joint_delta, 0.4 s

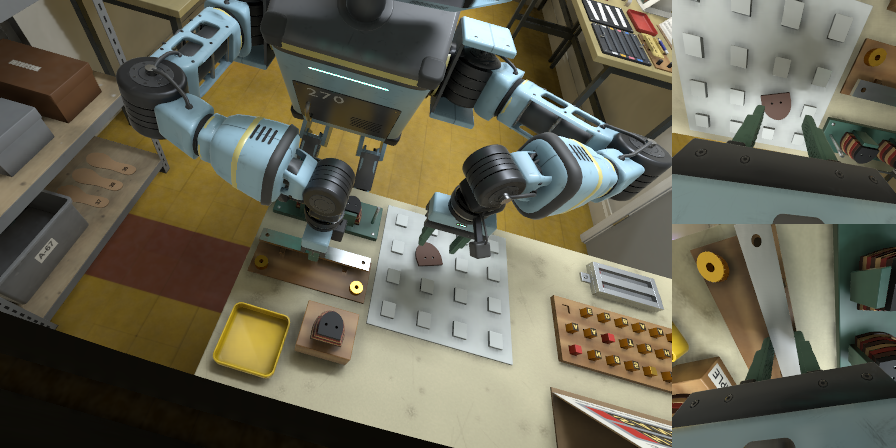R joints 125 8 -96 95 -88 84 -4, 461 32 30, 0 0 -100, -100 0 0, 30. L joints 129 62 -87 127 98 -96 66, 410 267 100, -1 2 -100, 0 -100 -2, 53. Torso joints 331. Base. Camera 794 61 650, -55 0 -84, -23 96 15

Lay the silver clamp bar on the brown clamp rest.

R492499494494490493497490
